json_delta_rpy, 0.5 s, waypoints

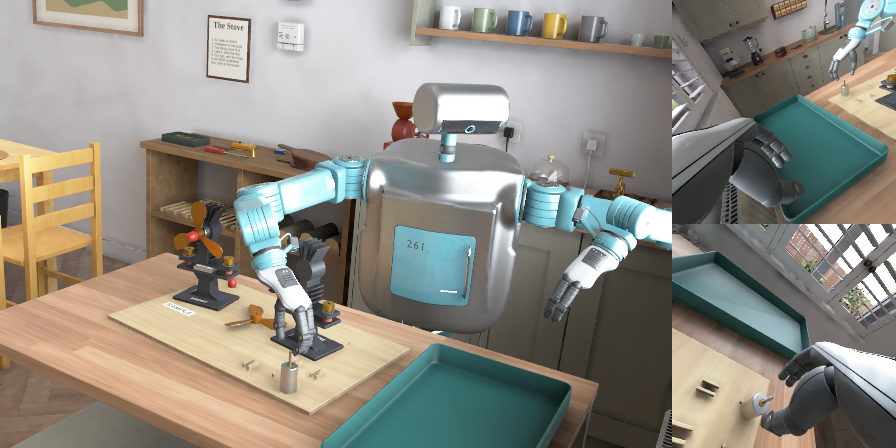R 681 -178 114, 0 0 -100, 58 82 -1, 50, tips 15 15 125, 21 79 125, 4 80 126. L 500 282 193, -11 -33 -94, -95 30 0, 32, tips 15 -23 125, 21 -70 126, 4 -70 125. Base. Camera 1828 195 707, -93 -25 -29, -28 96 7

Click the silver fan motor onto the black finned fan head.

{"right": {"position": {"x": -0.9, "y": 2.0, "z": -54.3}, "rotation": {"roll": 0.0, "pitch": -0.5, "yaw": 0.0}, "thumb": {"thumb_x": 0.1, "thumb_y": -0.3, "thumb_z": 0.0}, "index": {"index_x": 0.0, "index_y": 0.1, "index_z": 0.0}, "middle": {"middle_x": 0.0, "middle_y": 0.1, "middle_z": 0.0}}, "left": {"thumb": {"thumb_x": 0.0, "thumb_y": -0.2, "thumb_z": 0.0}, "index": {"index_x": 0.0, "index_y": -0.2, "index_z": 0.0}, "middle": {"middle_x": -0.1, "middle_y": 0.1, "middle_z": 0.2}}}
